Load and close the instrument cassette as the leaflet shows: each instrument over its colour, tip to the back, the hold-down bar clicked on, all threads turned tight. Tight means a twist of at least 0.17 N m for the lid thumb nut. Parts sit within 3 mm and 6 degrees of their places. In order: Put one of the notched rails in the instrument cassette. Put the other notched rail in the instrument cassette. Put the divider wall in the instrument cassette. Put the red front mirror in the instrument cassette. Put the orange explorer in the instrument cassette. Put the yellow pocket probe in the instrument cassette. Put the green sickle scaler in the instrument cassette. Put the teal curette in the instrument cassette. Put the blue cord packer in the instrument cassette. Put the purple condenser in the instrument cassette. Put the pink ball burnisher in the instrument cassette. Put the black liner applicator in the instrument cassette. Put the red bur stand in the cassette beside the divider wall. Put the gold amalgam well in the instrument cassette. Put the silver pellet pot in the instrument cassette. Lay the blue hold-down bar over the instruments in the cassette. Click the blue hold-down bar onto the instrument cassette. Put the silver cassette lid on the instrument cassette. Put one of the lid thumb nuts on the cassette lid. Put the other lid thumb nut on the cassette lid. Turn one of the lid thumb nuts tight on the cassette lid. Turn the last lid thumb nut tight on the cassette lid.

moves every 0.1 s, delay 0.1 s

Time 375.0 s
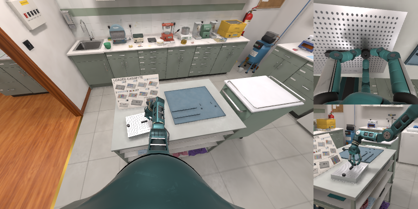C550 R492695369508600500600492499028t500478652i519511652m481511652e503626304

R500500500499454500500t500499501i501501501
R500500500499457500500i501501500m499501500
R500499500500473501500
R499499499500490501500
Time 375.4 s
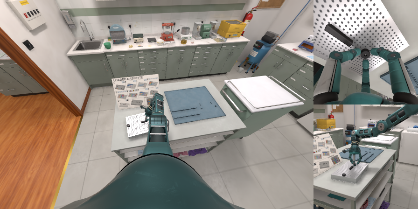C550 R492695369506600504585493552030t500477653i520512653m480511652e502615313

Rm499500500
hold
hold
hold
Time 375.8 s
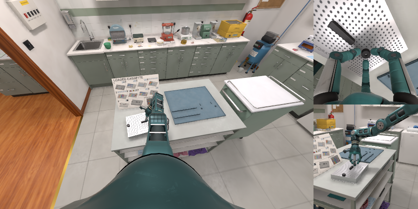C550 R492695369506600504583493556030t500477653i520512652m480512652e502613315

R500501501
R500502501
hold
hold
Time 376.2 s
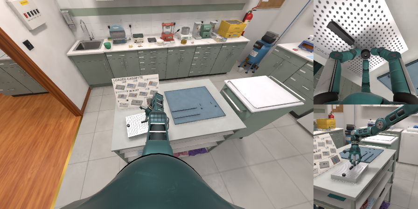C550 R492696369506600504583493555030t500477653i520512652m480512652e502612316

hold
R500500500500501500500t500505500i496498500m503498500
R500500500500502500500
R500500500500504500500t500505500i496498500m503498500
R500500500500509500500t500505500i496498500m504498500
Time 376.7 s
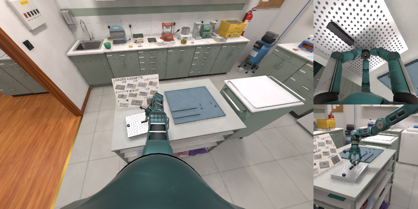C550 R492696370506600504584493554024t500480653i517510652m482510652e502613315

R500500501500526499500t500500499i496498500
R501500501500543500500t500500499i499500500m504498500
R501500501500551500500t500507497i495497497m505497497
R500500500500552500500t500516494i486492492m514492492
